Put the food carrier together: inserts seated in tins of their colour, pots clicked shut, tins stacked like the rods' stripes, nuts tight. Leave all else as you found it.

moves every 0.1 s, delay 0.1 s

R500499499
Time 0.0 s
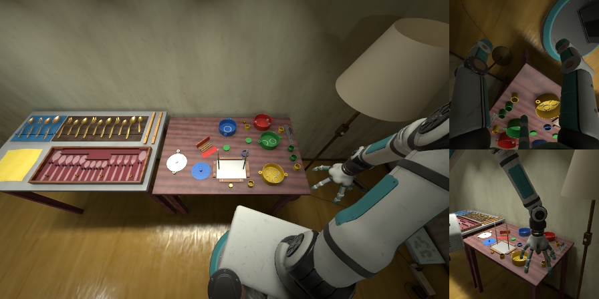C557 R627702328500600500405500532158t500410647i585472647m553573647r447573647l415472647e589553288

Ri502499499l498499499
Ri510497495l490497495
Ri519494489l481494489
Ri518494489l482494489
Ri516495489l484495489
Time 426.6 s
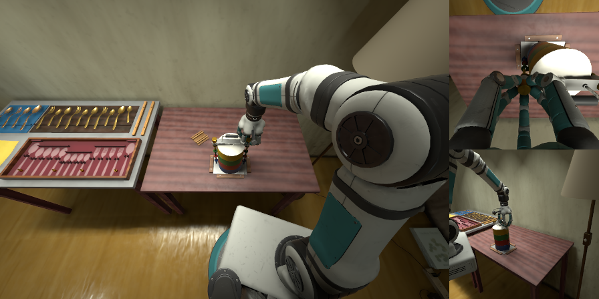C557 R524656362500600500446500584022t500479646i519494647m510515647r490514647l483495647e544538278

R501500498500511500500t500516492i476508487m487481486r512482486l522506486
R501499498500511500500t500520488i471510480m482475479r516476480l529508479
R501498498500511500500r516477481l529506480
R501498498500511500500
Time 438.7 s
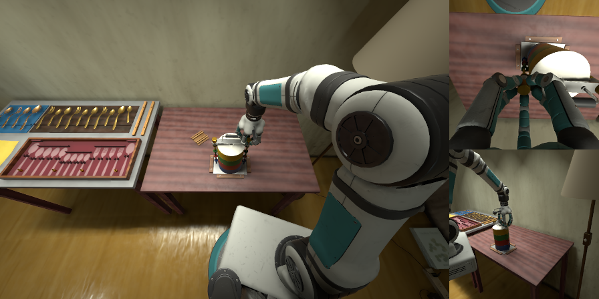C557 R524656362500600500439500579024t500481648i518494648m511520647r489515647l482494647e544538278

R501500498500506500500m498492499r500499499l500500499
R501500498501510500500m498493499l500500499
R501500498501511500500t500504498i493503497m498495497r504493496l507502497
R501500498500511500500t500512494i482507490m490487490r511483490l519506490
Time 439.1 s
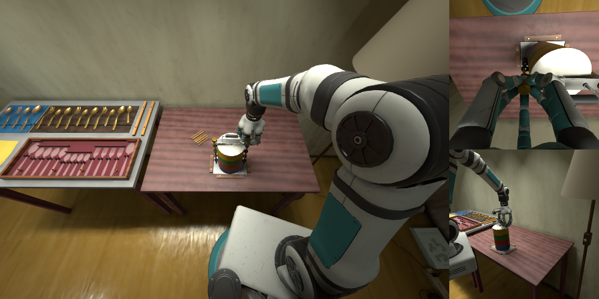C557 R524656362500600501448500586021t500480647i518493647m510514648r490515647l482495647e544538278

R501500498500511500500t500519489i473510483m484479482r517475482l529508482
R501499498500511500500t500521487i471510479m482477479r518473478l531508478
R501499498500511500500t500520488l530506480
R501498498500512500500i472511480m481478480
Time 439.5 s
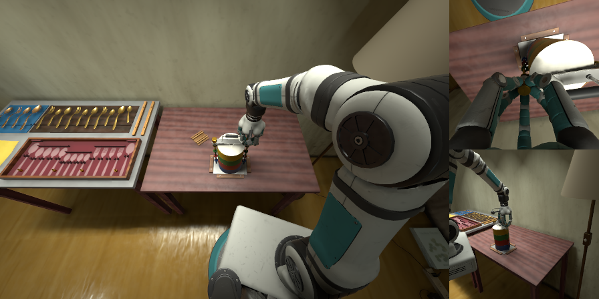C557 R524657361500600500463500593017t500483646i516493646m511513646r492514647l484497646e544538278

R501498498500512500500m480479481l530504480
R501498498500511500500i473513481m479480480r514472479l530502480
R501498498500511500500
R500498498500512500500m477481480l530500480
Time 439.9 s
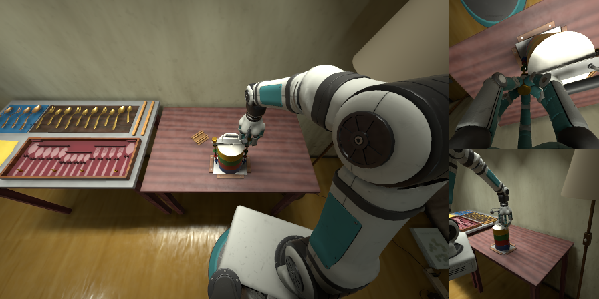C557 R524657362500600501479499598017t500483646i516492646m512512646r494515647l484499646e544538278

R500498498500512500500i474515481r512471479l531499480
R500498498499512500500m475482480r510470479l531497480
R500498498499513500500i474517480m474483480l531496480
R500498498500510500500i475519480r508468479l531494480
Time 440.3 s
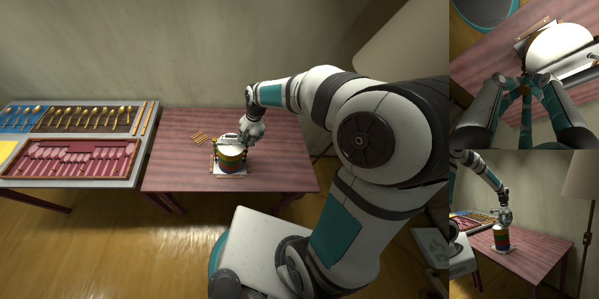C557 R524657362500600500495500600018t500483646i515491646m513511646r497516647l485500646e544538278

Ri475520480m472484479r507467478l532493479
R500498498500503500500
Rt501520487i476521480m471485479r505466478l532492479
hold
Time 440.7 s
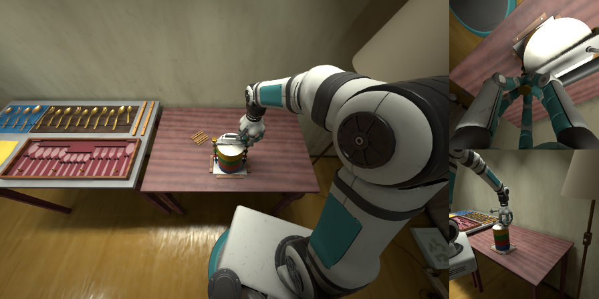C557 R524657361500600501500499600018t500483646i515491646m513511646r497516647l485498646e544538277

Rt501510494i486510491m484491490r503481490l518498490
Rt500500501i499500500m500499500r501500500l500502500
R500498498499501500500t500499500i501500500m501500500r500501500l499502500
R500498499499499500500i501500500m500501500r499501500
R500499499500489500500t500499499l500499499
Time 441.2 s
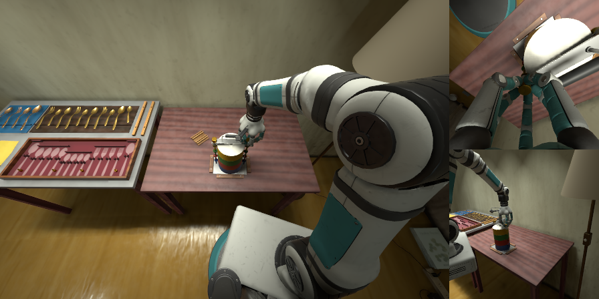C557 R524656361500600500500500600022t500481647i517490647m516512647r497518647l482499647e544538278

R500500499500475500500i501500499m499501499r499500499l500499499
R500499499500466500500t500495499i505499499m502504499r497503499l496498499
R500499499500463500500t500494500i508500499m502507499r491505498l493495499
R501499498500472500500i506501500m501507500r490504499
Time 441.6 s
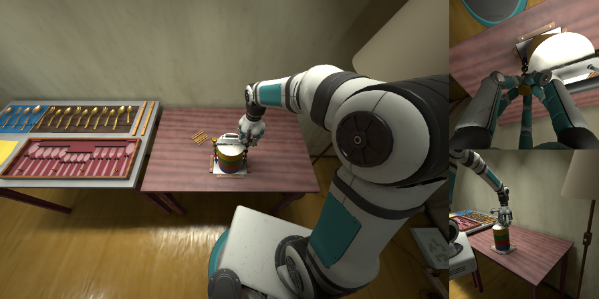C557 R524656362500600500461500592026t500478646i519490646m515514646r494520646l480497646e544538278

R501499498500487500500t500498501i503502501r493501501l496496501
Rm500502501r497499501l499498501
hold
Ri500501500
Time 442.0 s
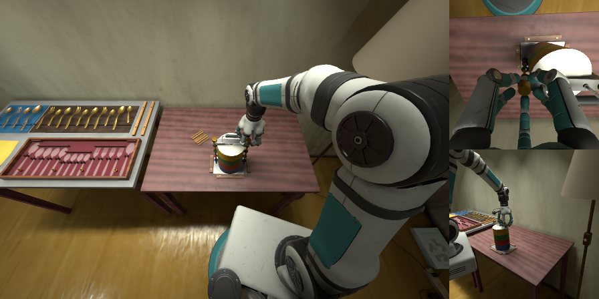C557 R524656361500600500444500583034t500475647i524492647m514521646r486521647l476492647e544538278

Rm501500501
Rt500502500i499501500m500499501r500498500l502500500
R501499499500496500500t500505500i496502500m498496500r502496500l505501500
R501499499500493500500m497495500
R501500499500495500500t500505500i495502500m497494500r503496500l505502500
R501500498t500505500i495501500m498494499r503496500l505502500
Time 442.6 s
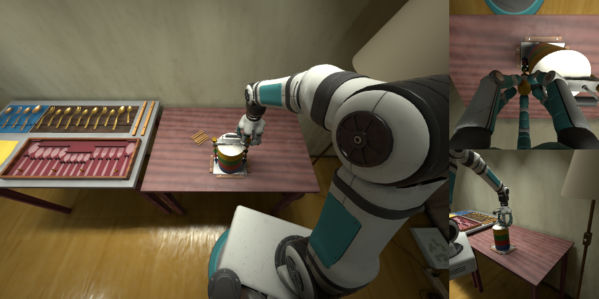C557 R524656362500600500439500580028t500479647i521493647m512520647r487518647l480493647e544538278

Rt500501500i495501500m498493499r503496500l505502500
R501500498501500500500t500499500i499500500m498493500r503496500l506502500
R501500498501504500500r500499499l501500499
R501500498500509500500t500506497i493502496m498494496r504495496l507502496
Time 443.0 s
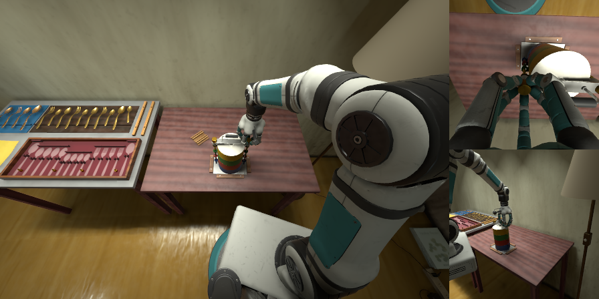C557 R524656362500600500440500580022t500480647i519494648m509516648r490515647l483495648e544538278

R501500498500511500500t500514493i481506490m491485489r510485490l518506489
R501500498500511500500t500521489i472509482m485477481r516477482l528508481
R501499498500511500500t500519489i474509483m485478482r515478483
R501499498500511500500t500514492i480509487m487483486r512483487l522504486
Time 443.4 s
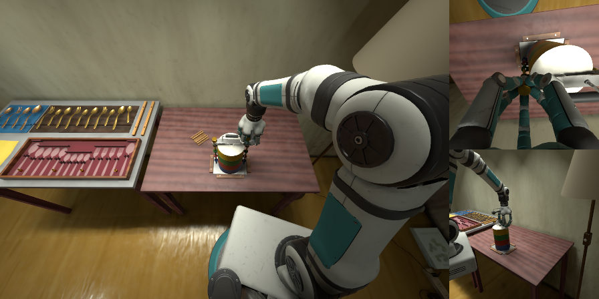C557 R524657361500600500454500589017t500483646i516493646m510514646r491514646l484497646e544538278

R501498498500511500500t500515491i478511485m485482485r513480485l524504484
R501498498500511500500t500517489i476513482m483480483r514477482l527504482
R500498498500511499500t500519488i473514480m481479481r515475480l529504480
R500498498500511499500i474515480
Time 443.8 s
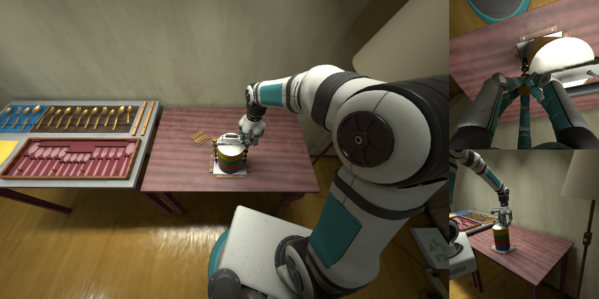C557 R524657361499600500469500595017t500484646i515492646m511513646r492514646l484498646e544538278

R500498499500512500500m480480481r514474480l529502480
R500498499500512500500i474516480m479481481r513474480l530501480
R500498498501512500500i475518480r512473480l530499480
R501498498501512500500
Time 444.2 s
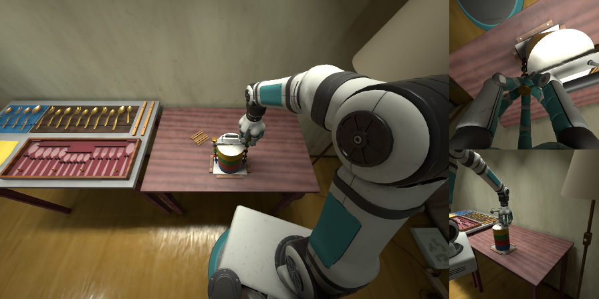C557 R524657361500600500485500599017t500484646i515491646m512512646r494515646l484500646e544538278

R501498499500512499500i476519480m476483481r510472480l531496480
R500498499500511499500
R500498498500508500500t500520488i476521480m474485481r507471481l531493480
hold
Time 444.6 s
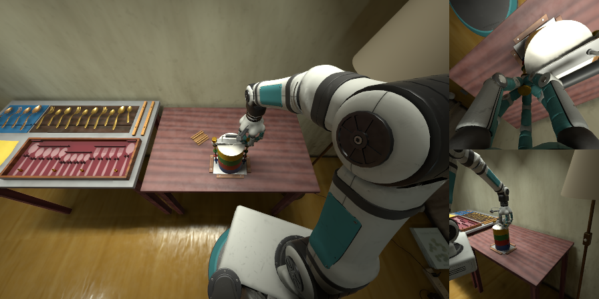C557 R524657361500600500500500600017t500484646i515491646m514511646r496516645l485501646e544538278

Rt501520488i476523480m472486481r506470480l531490480
hold
Rt501515491i479517484m479487485r508477484l526495484
R500497499t500505497i493506496m493496496r502492496l509499496
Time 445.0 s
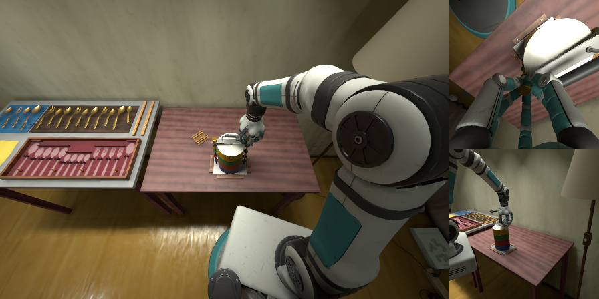C557 R524657361500600500501500600018t500483646i515491646m514511646r496516645l485501646e544538278

Rt500499500i500499500m501500500r499500500l499500500
R500498499500500500500r499500500
R500499499500495500500t500499500i501501500m500501500r499500500
R500499499501481500500l500498499
R500499498501469500500t500498499i503500499m501503499r498501499l498498499
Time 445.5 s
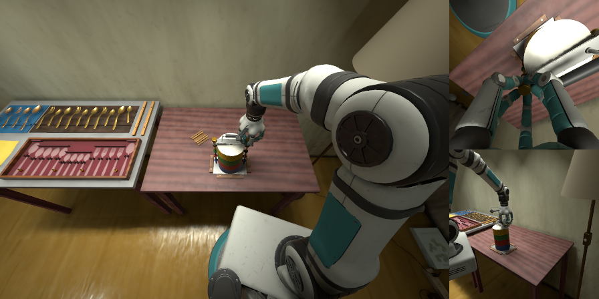C557 R524657362500600500493500600022t500481647i516490646m515512646r495518646l482501646e544538278

R501499498500464500500t500494499i507500499m503506499r494504499l493495499
R501499499500466500500t500493500i508500500m501506500r492504499l493493500
R501499499500479500500t500496501i505501501m500505501l495493501
Ri502502501m499503501r496501501l499496501
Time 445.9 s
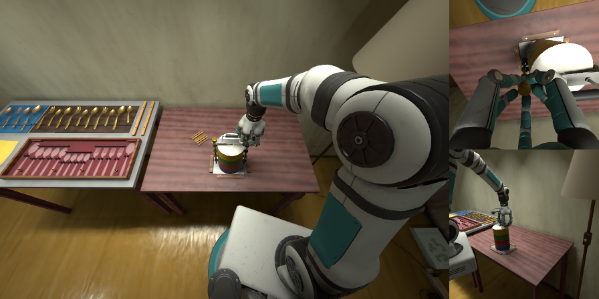C557 R524656362500600500446500584032t500475646i523490646m515518646r488521645l476495646e544538278

Rm500502501r499499501
hold
Rm501501501
hold
R500499499500498500500t500504500i497501500m499497500r501498500l503501500
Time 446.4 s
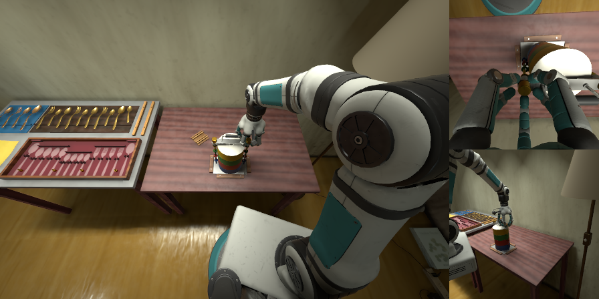C557 R524656361500600500445500583034t500475647i524492646m514521647r486520646l476493646e544538278

R500499499500494500500t500505500i496502500m497495500r502496500l504501500
R501499498500494500500t500505500i496502500l505501500
Rt500505500i495502500m497494500r502496500l505501500
Rt500505500i495501500m498493499r503496500l505501500
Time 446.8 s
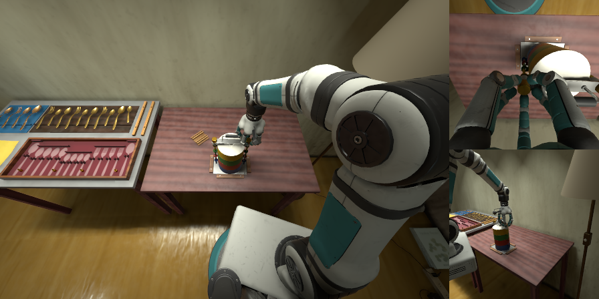C557 R524656362500600500439500580026t500480647i520494647m511519647r488517646l480493647e544538278

R501500498501499500500t500501500i495501500m498493499r503496500l505502500
R501500498501501500500i499500500m498493499r503496500l505502500
R500500498500506500500t500506497i494502496m498493496r503496497l505502497
R501500498500510500500t500514493i483506490m492484490r510487490l516505490
